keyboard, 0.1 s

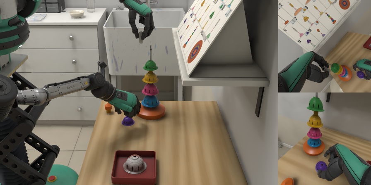R -48 602 1033, 2 90 43, 100 0 -4, 32, tips 15 14 124, 15 79 126, 6 44 75, -10 40 66, -21 39 60. L 2 332 1123, 0 100 1, -95 0 31, 7, tips 15 -35 124, 24 -57 126, 6 -58 125, -10 -42 56, -22 -42 51. Base. Camera 653, -1 45 89, 100 1 0

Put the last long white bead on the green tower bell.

L> d11 r5 s5 x7
